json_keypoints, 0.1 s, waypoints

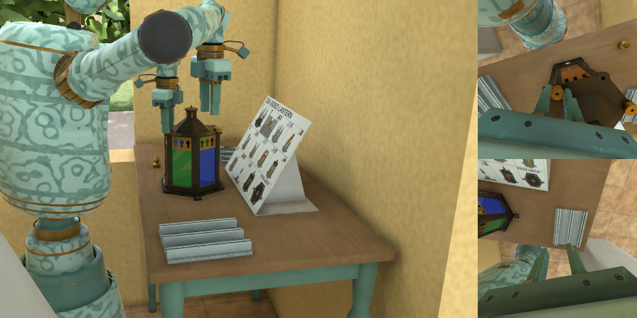R 359 -280 1102, -1 -1 -100, 20 -98 0, 34. L 336 24 985, 0 -1 -100, 63 78 0, 24. Base. Camera -42 -1388 1336, 38 88 -29, 92 -39 2
{"right": {"points": [359.6, -279.7, 1221.7, 353.3, -254.0, 1101.6, 364.3, -306.8, 1101.9]}, "left": {"points": [335.6, 24.6, 1105.0, 349.8, 41.0, 985.0, 322.2, 6.7, 985.1]}, "base": [0.0, 0.0, 0.000]}

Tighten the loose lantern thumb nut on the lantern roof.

{"right": {"points": [359.4, -279.3, 1221.9, 353.4, -253.7, 1101.8, 363.9, -306.7, 1102.1]}, "left": {"points": [335.2, 24.4, 1104.6, 342.9, 30.3, 984.6, 328.0, 16.9, 984.7]}, "base": [0.2, 0.4, 0.000]}
